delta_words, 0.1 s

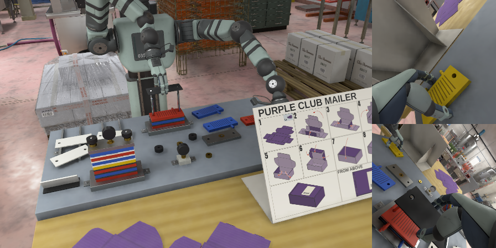R -112 472 1118, 1 100 0, 27 -1 -96, 57, tips 13 4 104, 20 74 105, 5 74 105, -8 36 47. L 320 631 970, 0 100 0, -24 0 97, 68, tips 12 1 105, 20 -79 106, 5 -79 106, -8 -34 55. Base. Camera 648, -2 49 87, 100 4 0

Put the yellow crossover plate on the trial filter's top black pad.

R down 2 close 15t500509500i500496500m500496499r500500500 L down 2 open 1t500501500i500500500m500500500r500500499 B500500500
